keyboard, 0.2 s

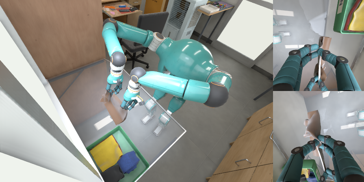R -64 633 480, -11 99 -9, 86 15 50, 0, tips 0 -5 146, 12 5 147, -12 4 147. L 25 629 378, -13 98 -11, -76 -17 -63, 0, tips 0 5 142, 12 -8 145, -12 -7 145. Base. Camera 1574, 9 78 62, 99 -12 0

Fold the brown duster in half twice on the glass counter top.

R> d19 f17 w14 L> d17 f19 w13 k1 j1
